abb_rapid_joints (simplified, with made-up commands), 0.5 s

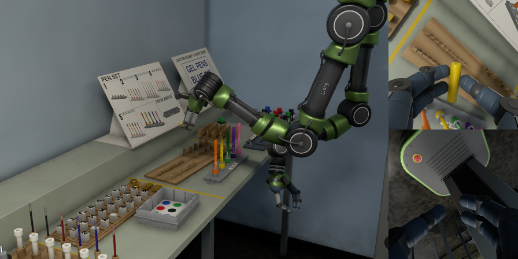R joints -41 -5 81 29 -63 161, 253 44 734, -50 -6 -86, -44 -84 32, 17, tips 0 -18 145, 12 16 147, -12 16 147. L joints 11 11 112 51 -80 112, 630 207 1067, 47 -15 -87, 40 -84 36, 11, tips 0 15 145, 12 -12 147, -12 -12 147. Torso joints 703. Base. Camera -101 1621 1545, 42 -86 -30, -90 -44 0
T_ROB_R: MoveAbsJ [-41.4,-4.8,81.3,28.9,-63.2,161.3], v10, fine, tool0;
T_ROB_R: g_MoveTo 16.7;
T_ROB_R: Set_thumb [0.0,-17.6,145.2];
T_ROB_R: Set_index [11.5,16.2,146.6];
T_ROB_R: Set_middle [-11.5,16.1,146.6];
T_ROB_L: MoveAbsJ [11.0,11.0,112.2,50.6,-80.4,111.9], v10, fine, tool0;
T_ROB_L: g_MoveTo 10.6;
T_ROB_L: Set_thumb [0.0,15.5,145.3];
T_ROB_L: Set_index [11.5,-12.0,146.8];
T_ROB_L: Set_middle [-11.5,-12.4,146.6];
Set_torso [703.1];
Set_base [0.0,0.0,0.0];

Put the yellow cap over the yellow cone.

T_ROB_R: MoveAbsJ [-40.9,-4.3,80.5,29.2,-63.4,160.7], v300, fine, tool0;
T_ROB_R: g_MoveTo 16.9;
T_ROB_R: Set_middle [-11.5,16.0,146.1];
T_ROB_L: MoveAbsJ [10.8,11.6,110.9,50.5,-80.0,111.7], v300, fine, tool0;
T_ROB_L: g_MoveTo 6.6;
T_ROB_L: Set_thumb [0.0,13.2,144.7];
T_ROB_L: Set_index [11.5,-10.0,146.2];
T_ROB_L: Set_middle [-11.5,-10.9,146.0];
Set_base [-93.2,0.5,0.1];
